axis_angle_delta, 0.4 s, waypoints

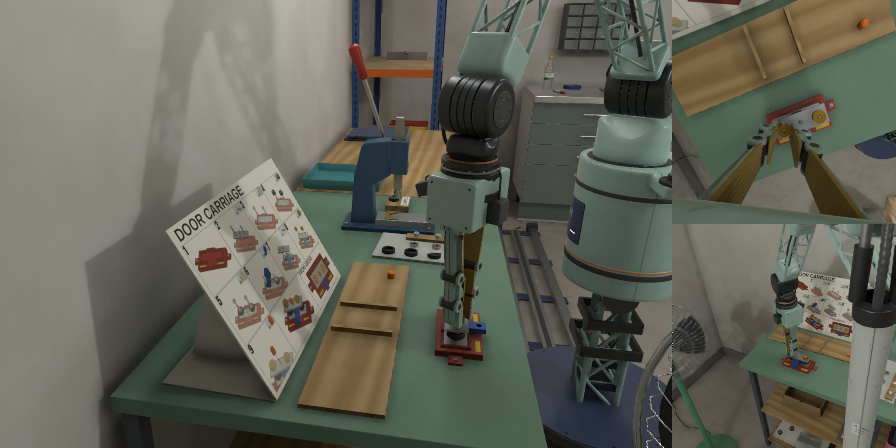R 460 652 878, 0 -1 -100, -50 -87 1, 24. Base. Camera 505 1465 1338, 19 -91 -36, -98 -20 -1

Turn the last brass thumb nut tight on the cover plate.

position: 0.0 0.0 0.0; rotation: 0.00 -0.01 -1.00 37.5; gripper: 1.6
